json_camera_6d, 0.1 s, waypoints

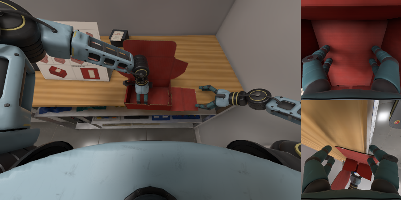R 285 -14 564, -61 -6 79, -25 96 -12, 88, tips 18 -53 132, 19 51 132, -19 52 132, -19 -51 132. L -39 -24 579, 0 46 89, 6 -89 46, 96, tips 18 56 131, 19 -56 131, -19 -56 131, -19 56 131. Base. Head 0 63. Camera 1359, 0 -46 -89
{"right": {"position": [0.285, -0.014, 0.564], "rotation": [0.755, 0.266, 0.599, -0.246, 0.962, -0.117], "gripper": 0.088, "thumb": [0.018, -0.053, 0.132], "index": [0.019, 0.051, 0.132], "middle": [-0.019, 0.052, 0.132], "ring": [-0.019, -0.051, 0.132]}, "left": {"position": [-0.039, -0.024, 0.579], "rotation": [-0.998, -0.053, 0.029, 0.061, -0.886, 0.459], "gripper": 0.096, "thumb": [0.018, 0.056, 0.131], "index": [0.019, -0.056, 0.131], "middle": [-0.019, -0.056, 0.131], "ring": [-0.019, 0.056, 0.131]}, "base": [0.000, 0.000, 0.000], "head": [-0.006, 1.095]}

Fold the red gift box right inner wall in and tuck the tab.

{"right": {"position": [0.259, -0.014, 0.567], "rotation": [0.767, 0.295, 0.570, -0.243, 0.955, -0.168], "gripper": 0.095, "thumb": [0.018, -0.056, 0.131], "index": [0.019, 0.056, 0.131], "middle": [-0.019, 0.057, 0.131], "ring": [-0.019, -0.056, 0.131]}, "left": {"position": [-0.039, -0.020, 0.587], "rotation": [-0.998, -0.055, 0.031, 0.063, -0.885, 0.461], "gripper": 0.095, "thumb": [0.018, 0.056, 0.131], "index": [0.019, -0.056, 0.131], "middle": [-0.019, -0.056, 0.131], "ring": [-0.019, 0.056, 0.131]}, "base": [0.000, 0.000, 0.000], "head": [-0.005, 1.093]}
